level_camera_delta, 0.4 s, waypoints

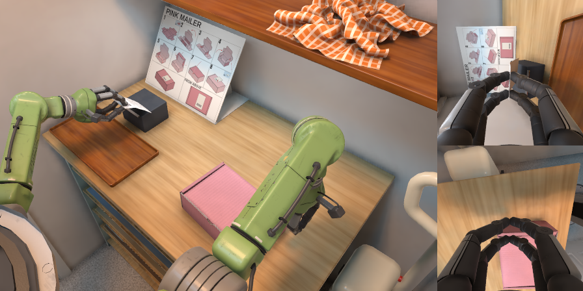R 167 656 407, 0 100 -1, -74 -1 -67, 0, tips 18 -6 146, 18 6 146, -18 5 146, -18 -8 146. L -301 623 792, 62 44 64, -31 90 -31, 0, tips 18 5 146, 18 -6 147, -18 -7 146, -18 4 146. Base. Camera 1580, 0 71 70, 100 0 0

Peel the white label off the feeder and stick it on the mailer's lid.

R500500500500500500500t500503499i500497499m500496499r500503499 L592487449497511503500t500491496i500516492m500512495r500490495 B500500500
